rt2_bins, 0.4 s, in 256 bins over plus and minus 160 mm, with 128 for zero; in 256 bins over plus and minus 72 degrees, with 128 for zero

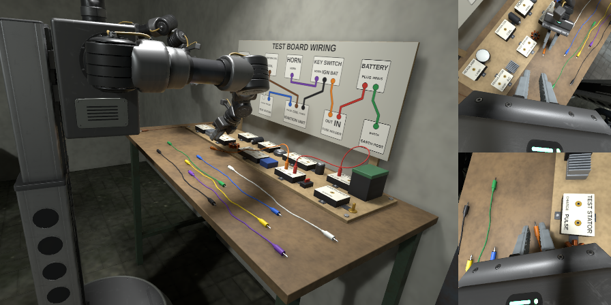R 502 171 61, -25 59 -77, 92 40 0, 20. L 465 347 273, 26 -46 -85, -87 -50 0, 21. Base. Camera 12 -940 415, 43 84 -33, 90 -43 6

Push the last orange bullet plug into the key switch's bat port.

0 125 129 104 128 128 127 209 128 128 128 128 128 128 207 128 128 128
